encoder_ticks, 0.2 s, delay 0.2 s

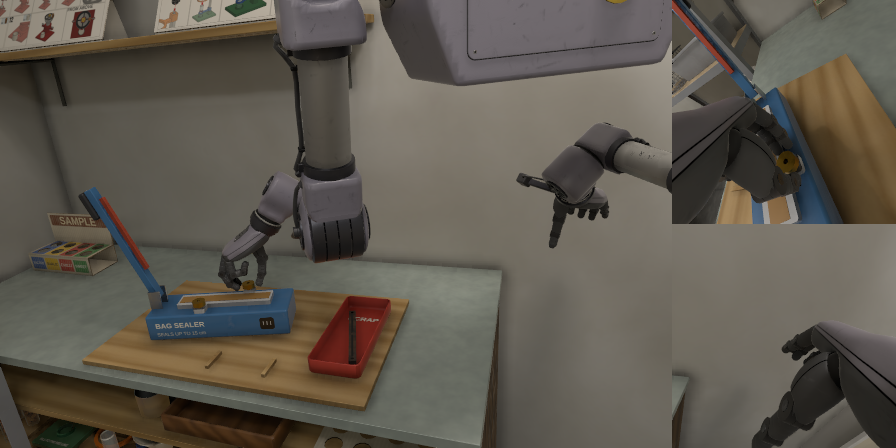R joints -36 7 131 143 60 -107, 304 -285 172, 33 -8 -94, 55 -79 26, 96, tips 15 -12 123, 26 105 124, 5 106 125, -16 106 122, -40 102 103. L joints 5 0 79 -36 -78 86, 442 372 100, 1 -1 -100, -18 -98 1, 31, tips 15 -24 124, 23 -70 126, 5 -71 126, -11 -40 66, -27 -38 59. Torso joints 722. Base. Camera -562 318 570, 93 -14 -34, -18 -98 -9
1633,2123,3543,3674,2731,826,96,15,-12,123,26,105,124,5,106,125,-16,106,122,-40,102,103,2103,2049,2943,1633,1160,3027,31,15,-24,124,23,-70,126,5,-71,126,-11,-40,66,-27,-38,59,722,0,0,2048

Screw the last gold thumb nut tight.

1633,2125,3544,3675,2731,827,96,15,-12,123,26,105,124,5,106,125,-16,106,122,-40,102,103,2291,2054,2703,1730,881,3507,31,15,-24,124,23,-70,126,5,-71,125,-11,-40,66,-27,-38,59,722,0,0,2048
